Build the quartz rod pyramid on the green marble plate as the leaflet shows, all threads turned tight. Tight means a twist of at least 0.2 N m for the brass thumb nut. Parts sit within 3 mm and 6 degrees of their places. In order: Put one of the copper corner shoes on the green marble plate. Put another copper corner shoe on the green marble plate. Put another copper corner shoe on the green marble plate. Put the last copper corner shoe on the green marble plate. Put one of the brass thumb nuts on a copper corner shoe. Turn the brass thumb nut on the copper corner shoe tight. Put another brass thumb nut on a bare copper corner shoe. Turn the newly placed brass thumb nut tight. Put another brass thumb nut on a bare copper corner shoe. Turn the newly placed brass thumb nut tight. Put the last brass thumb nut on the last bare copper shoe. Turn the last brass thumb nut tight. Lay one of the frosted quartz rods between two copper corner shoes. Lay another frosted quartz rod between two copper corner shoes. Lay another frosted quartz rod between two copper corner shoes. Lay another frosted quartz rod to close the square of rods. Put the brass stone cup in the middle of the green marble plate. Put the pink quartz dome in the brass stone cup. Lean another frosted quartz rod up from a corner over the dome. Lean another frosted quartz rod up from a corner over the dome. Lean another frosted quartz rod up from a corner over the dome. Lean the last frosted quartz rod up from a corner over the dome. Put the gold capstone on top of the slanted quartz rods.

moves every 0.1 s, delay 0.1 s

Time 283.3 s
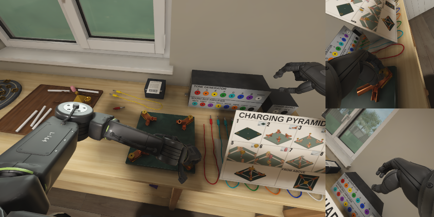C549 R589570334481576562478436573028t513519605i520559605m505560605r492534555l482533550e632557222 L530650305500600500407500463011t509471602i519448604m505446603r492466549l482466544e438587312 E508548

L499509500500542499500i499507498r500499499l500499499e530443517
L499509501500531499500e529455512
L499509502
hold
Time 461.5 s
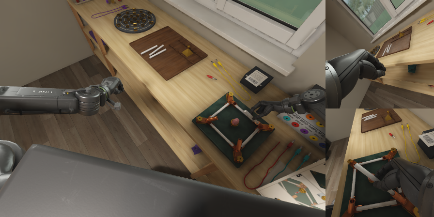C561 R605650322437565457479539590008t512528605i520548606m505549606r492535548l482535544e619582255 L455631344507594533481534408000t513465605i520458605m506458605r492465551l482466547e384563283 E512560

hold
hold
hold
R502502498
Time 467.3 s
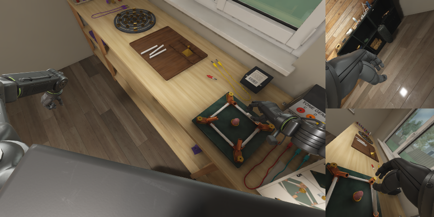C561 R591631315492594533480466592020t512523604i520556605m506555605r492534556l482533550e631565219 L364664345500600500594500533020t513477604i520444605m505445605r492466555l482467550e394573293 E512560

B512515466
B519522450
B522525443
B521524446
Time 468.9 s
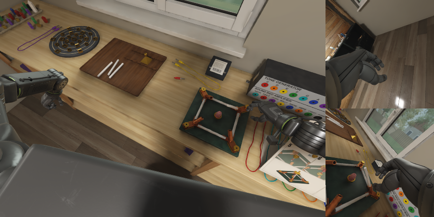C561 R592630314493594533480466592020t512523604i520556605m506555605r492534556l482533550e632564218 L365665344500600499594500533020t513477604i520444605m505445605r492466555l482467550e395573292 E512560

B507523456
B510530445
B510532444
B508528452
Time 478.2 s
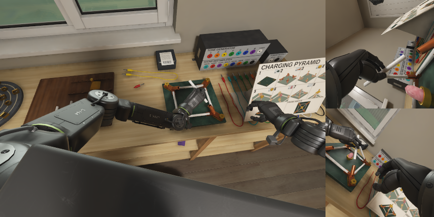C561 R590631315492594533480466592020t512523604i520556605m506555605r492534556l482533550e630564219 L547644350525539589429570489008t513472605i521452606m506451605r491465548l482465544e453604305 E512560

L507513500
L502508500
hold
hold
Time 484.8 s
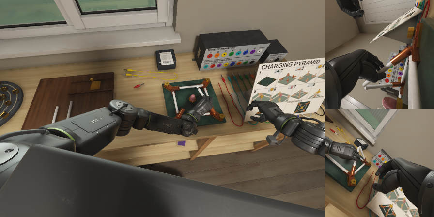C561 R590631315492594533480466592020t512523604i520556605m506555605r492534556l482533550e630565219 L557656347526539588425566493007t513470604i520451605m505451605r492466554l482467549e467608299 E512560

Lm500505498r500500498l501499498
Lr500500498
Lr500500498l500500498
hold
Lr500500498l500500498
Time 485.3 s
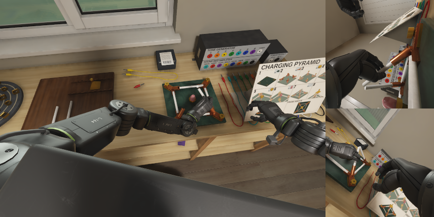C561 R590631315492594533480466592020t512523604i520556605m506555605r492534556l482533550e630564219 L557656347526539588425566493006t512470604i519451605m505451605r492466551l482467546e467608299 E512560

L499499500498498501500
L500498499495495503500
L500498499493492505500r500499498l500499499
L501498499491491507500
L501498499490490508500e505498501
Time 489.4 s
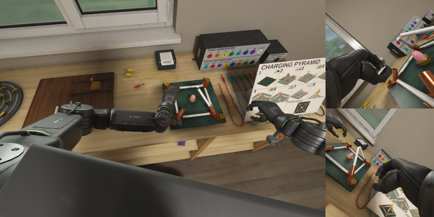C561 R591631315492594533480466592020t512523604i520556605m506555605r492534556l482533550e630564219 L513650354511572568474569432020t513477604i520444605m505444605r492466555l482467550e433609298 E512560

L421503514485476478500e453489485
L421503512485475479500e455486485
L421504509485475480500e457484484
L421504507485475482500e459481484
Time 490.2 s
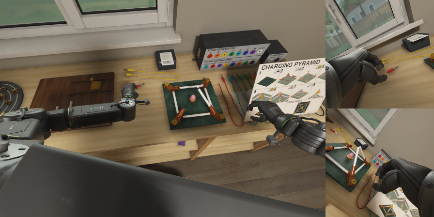C561 R591631315492594533480466592020t512523604i520556605m506555605r492534556l482533550e630565219 L464654359514586548541539418020t513477604i520444605m505444605r492466555l482467550e405600288 E512560

L422505496484471489500e471474488
L422505494484471490500
L422505492483470492500
L422505491484470493500
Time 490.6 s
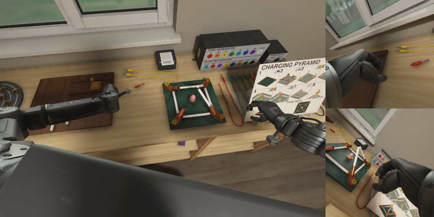C561 R591631315492594533480466592020t512523604i520556605m506555605r492534556l482533550e630565219 L440656358512592537568519429020t513477604i520444605m505444605r492466555l482467550e396592284 E512560

L423505489484469495500
L423506487484469496500
L424506484485468497500
L424506482485467498500
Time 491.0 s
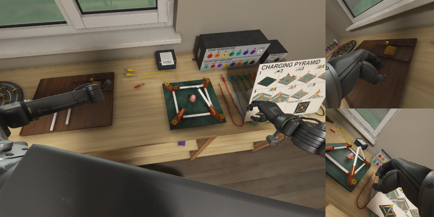C561 R591631315492594533480466592020t512523604i520556605m506555605r492534556l482533550e631565219 L416658354508597524588504453020t513477604i520444605m505444605r492466555l482467550e390585281 E512560

L425506480486467499500e494488499
L426507479486467500500e497492502
L432507479487470501500
L439506479488473502500
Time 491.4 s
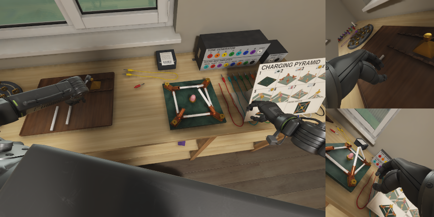C561 R591631315492594533480466592020t512523604i520556605m506555605r492534556l482533550e631565219 L392660348504599511599498487020t513477604i520444605m505444605r492466555l482467550e387581279 E512560

L451506481491478502500
L462505484493483502500
L473505488496489501500
L482504491
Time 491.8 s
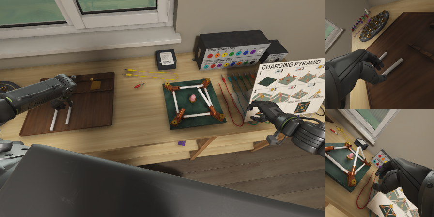C561 R591630315492594533480466592020t512523604i520556605m506555605r492534556l482533550e631564219 L376663342501600501599499512020t513477604i520444605m505444605r492466555l482467550e387581280 E512560

hold
hold
hold
hold
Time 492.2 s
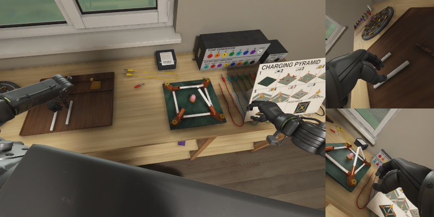C561 R591630315492594533480466592020t512523604i520556605m506555605r492534556l482533550e631564219 L374663341501600500599499514020t513477604i520444605m505444605r492466555l482467550e387581279 E512560

hold
hold
hold
L501499499
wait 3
L501508499500500501500
L502517499
L503525499
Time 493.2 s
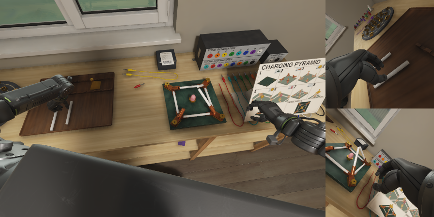C561 R591630315492594533480466592020t512523604i520556605m506555605r492534556l482533550e631565219 L374664341500600500599500514020t513477604i520444605m505444605r492466555l482467550e387581279 E512560

L502526499
L501523499
L500517499t500497500i500502500m500503500
L501511499t500495500i500505500m500505500
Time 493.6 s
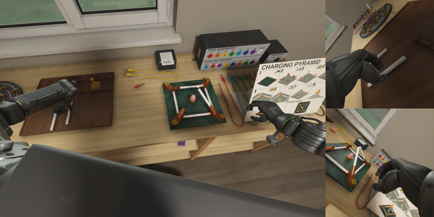C561 R591630315492594533480466592020t512523604i520556605m506555605r492534556l482533550e631564219 L374671341500600500599500514020t513477604i520444605m505444605r492466555l482467550e391586281 E512560

L500506499t500495500m500505500
Lt500495500i500505500m500506500
Lt500496500i500505500m500506500
Lt500495500i500505500m500506500
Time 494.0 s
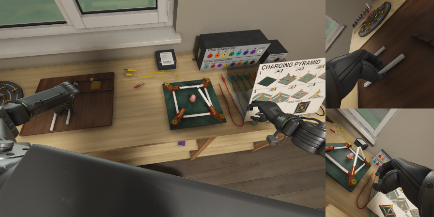C561 R591630315492594533480466592020t512523604i520556605m506555605r492534556l482533550e631564219 L374674341500600500599500514011t513473605i520449605m505449606r492466555l482467550e392588281 E512560

L500502499t500498499i500501499m500502499
Lt500493498i499502499m500503498r500500499l500500499
L500501499t500490497i499503499m499503498r500500497l500500498
L500497499i499503499l501500498
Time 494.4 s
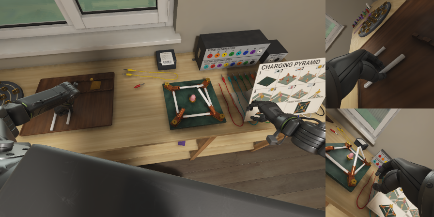C561 R591631315492594533480466592020t512523604i520556605m506555605r492534556l482533550e630565220 L374674341500600500599500514008t513472605i520451605m506451606r492466555l482467550e392588282 E512560

L500491499i499504499m499504498l501500498
L500484499r500500498l501500498
L500479499
L500482498
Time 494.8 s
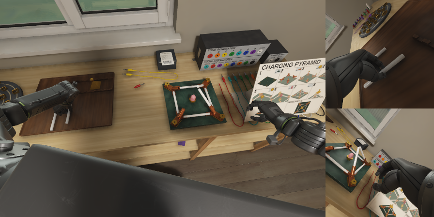C561 R591630315492594533480466592020t512523604i520556605m506555605r492534556l482533550e631564219 L375672341500600500599500514007t513471605i520451606m505451605r492466552l483467547e391587281 E512560

Lr500500498l500500498
L500495499
hold
hold
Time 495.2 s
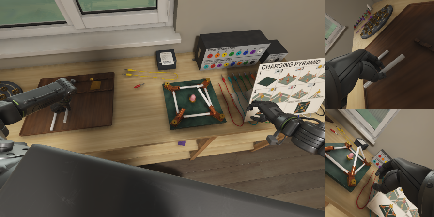C561 R591630315492594533480466592020t512523604i520556605m506555605r492534556l482533550e631564219 L375668341500600500599500514007t513471605i520451606m505451605r492467550l482467545e389584280 E512560

L500493499r499499499l500499499
L500485499
L500471499e490479499
L500461500e488469501
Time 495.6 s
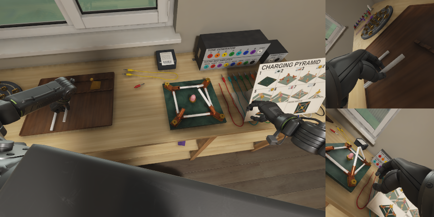C561 R591630315492594533480466592020t512523604i520556605m506555605r492534556l482533550e631564219 L375665341500600500599500514007t513471605i520451606m505451605r491466549l482466544e388582280 E512560

L500459500e488464503
L500464499e491466504
L500473498e494474504
L500481497e496481502
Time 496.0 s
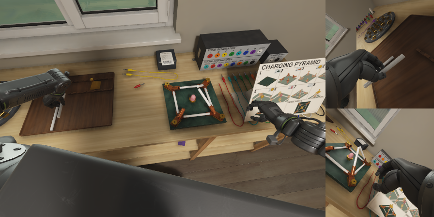C561 R591630315492594533480466592020t512523604i520556605m506555605r492534556l482533550e631565219 L375654341499600500599500514007t513471605i520451606m505451605r491466549l482466544e385573280 E512560

L500489498
hold
L500497499499500500500
hold
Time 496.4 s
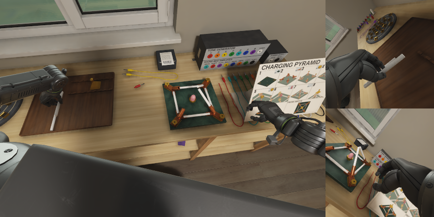C561 R591631315492594533480466592020t512523604i520556605m506555605r492534556l482533550e631565219 L375651341500600500599500514007t513471605i520451606m505451605r491466549l482466544e384569280 E512560

hold
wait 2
L505501502501502500500
L517504510503507501500
L537508523505516503500
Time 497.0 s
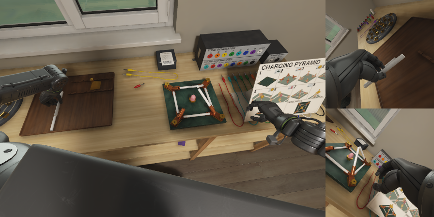C561 R591631315492594533480466592020t512523604i520556605m506555605r492534556l482533550e631565219 L375651341500600499599501514007t513471605i520451606m505451605r491466549l482466544e384569281 E512560

L561511537508526505500
L588511549512536506500
L617509557517547505500
L646501560523559503500
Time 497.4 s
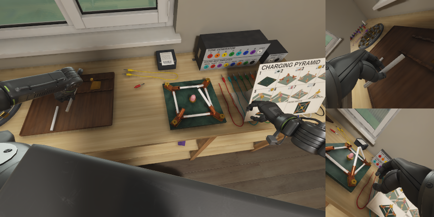C561 R591631315492594533480466592020t512523604i520556605m506555605r492534556l482533550e631565220 L390654351496600507600504491007t512471605i520451606m505451605r491466549l482466544e388574286 E512560

L680487559529573498500e540541525
L706468550533584491500e542544519
L714449533532587485500e543546513
L704431514529583480500e545543511
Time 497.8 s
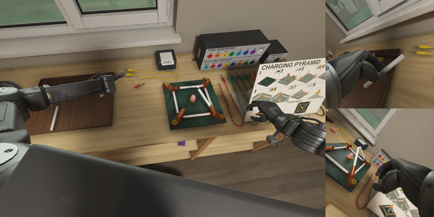C561 R591631315492594533480466592020t512523604i520556605m506555605r492534556l482533550e630564219 L448651373515593533563516424007t512471605i520451606m505451605r491466549l482466544e403589295 E512560

L682419496524574477500e547535512
L654414485518562475500e547524516
L625415478513550476500i499505498m500504499r500499499l500499499e544512520
L599421476509538479500e540502522
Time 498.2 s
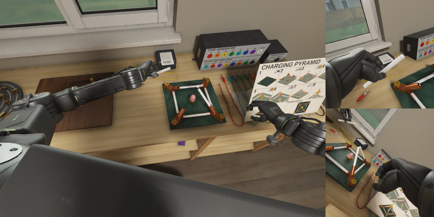C561 R591631315492594533480466592020t512523604i520556605m506555605r492534556l482533550e630564219 L500631373555580526504528404007t512471605i520451606m505451605r491466549l482466544e414597298 E512560

L577430476506529482500e534495522
L558442478503521486500e527492519
L538459483502514490500e518492514
L521475489501508494500e511495509
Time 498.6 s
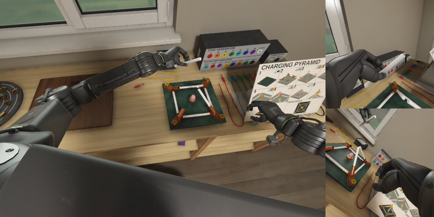C561 R591631315492594533480466592020t512523604i520556605m506555605r492534556l482533550e630564219 L529609366575566508477537410007t512472605i520451605m505451606r491465548l482465544e425597305 E512560

Le505497504
hold
hold
hold
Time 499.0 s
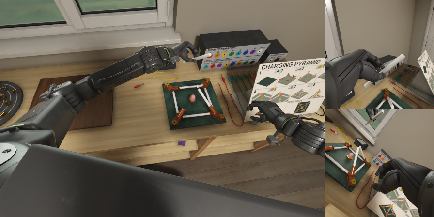C561 R591631315492594533480466592020t512523604i520556605m506555605r492534556l482533550e630564219 L534603363578562503472539412007t512472605i520451605m505451606r491465548l482465544e427596307 E512560

hold
hold
L498500499
L497500499
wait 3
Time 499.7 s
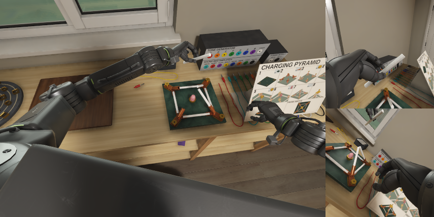C561 R591631315492594533480466592020t512523604i520556605m506555605r492534556l482533550e630564219 L534603363579562503472539412007t512472605i520451605m505451606r492465548l482465544e427596307 E512560

hold
L499492499
L500485500
L504480507
L511481516
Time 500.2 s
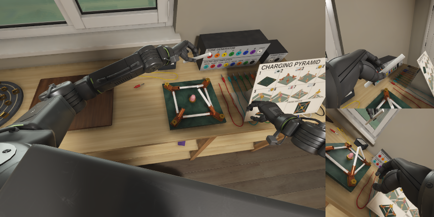C561 R591631315492594533480466592020t512523604i520556605m506555605r492534556l482533550e630564219 L534602363579562503472539412007t512472605i520451605m505451606r491465548l482465544e427595307 E512560

L521494530i500503499m500504498
L530510541
L533529546
L532542544500500500500
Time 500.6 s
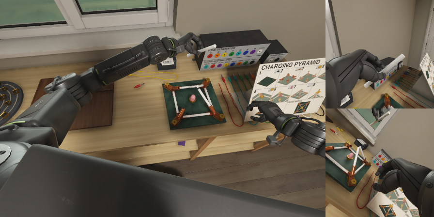C561 R591631315492594533480466592020t512523604i520556605m506555605r492534556l482533550e630564219 L541600373579562502472539412008t512472605i520451605m505451606r492465548l482465544e438590314 E512560

L524554534
L514562522
L499565506
L487566490
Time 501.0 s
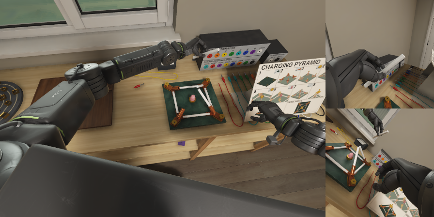C561 R591631315492594533480466592020t512523604i520556605m506555605r492534556l482533550e630564219 L549614382579562501471538412008t512472605i520451605m505451606r492465548l482465544e448586317 E512560

L477562474501499501500
L472557463
L469548459
L470539460
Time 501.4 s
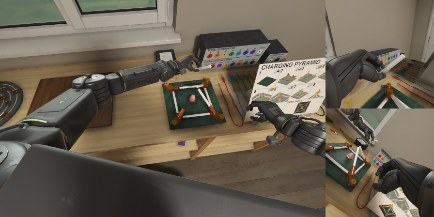C561 R590631315492594533480466592020t512523604i520556605m506555605r492534556l482533550e630564219 L544634377578562502472539412008t512472605i520451605m505451606r492465548l482465544e447595311 E512560

L474530465
L479523472
L486516479
L490511486
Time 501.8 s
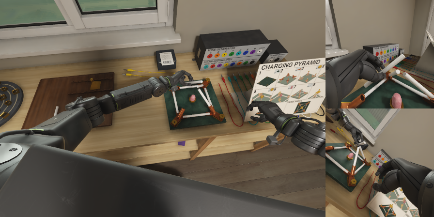C561 R591631315492594533480466592020t512523604i520556605m506555605r492534556l482533550e630564219 L536645366578562502472539412008t512472605i520451605m505451606r492465548l482465544e439607301 E512560

hold
hold
hold
hold
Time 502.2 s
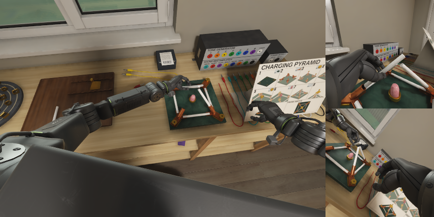C561 R591631315492594533480466592020t512523604i520556605m506555605r492534556l482533550e630564219 L534648363578562502472539412008t512472605i520451605m505451606r492465548l482465544e437609298 E512560

hold
L501498498499498501500
L499499499498496503500
L498500500
L495501501
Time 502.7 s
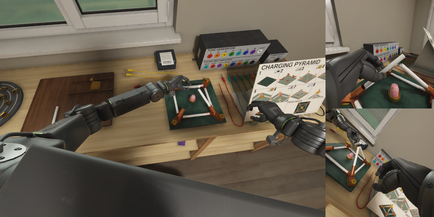C561 R591631315492594533480466592020t512523604i520556605m506555605r492534556l482533550e630564219 L534648363578563503473538412008t512472605i520451605m505451606r492465548l482465544e437611296 E512560

L495502502
L495503502
L495504502
L495503502
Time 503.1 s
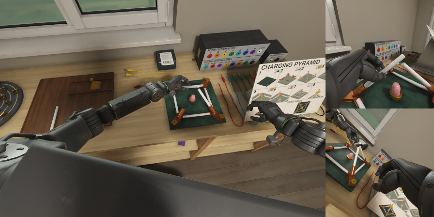C561 R591631315492594533480466592020t512523604i520556605m506555605r492534556l482533550e630564219 L533649364576564504474536411008t512472605i520451605m505451606r492465548l482465544e438613295 E512560

L496502501
hold
hold
hold
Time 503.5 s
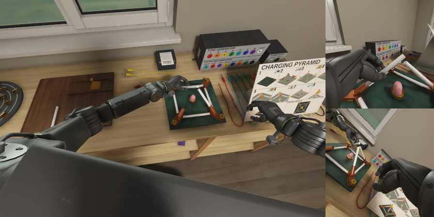C561 R591631315492594533480466592020t512523604i520556605m506555605r492534556l482533550e630564219 L532650364576564504474536411008t512471605i520451605m505451606r492465548l482465544e437612296 E512560

Lt502491497i499504499m500505498
L499500499
L498501501
L496503502
L494506504
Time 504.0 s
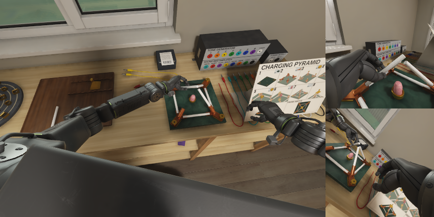C561 R591631315492594533480466592020t512523604i520556605m506555605r492534556l482533550e630564219 L532650364576564504474536411007t513471605i520451605m506451606r492465548l482465544e437611296 E512560

L491508506
L490509506
L490509506
L491507505
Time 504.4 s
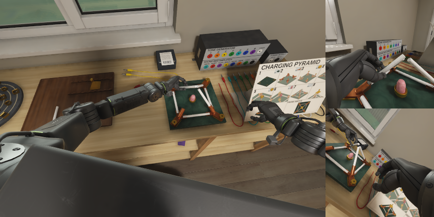C561 R591631315492594533480466592020t512523604i520556605m506555605r492534556l482533550e630564219 L530653366576564504474536411007t513471605i520451606m506451606r492465548l482465544e437609299 E512560

Lt501493498i499503499m499504498
Lt500498500i500501500m500501500
L497500500t500501500i500499500m500499500
Lt500501500m500498500
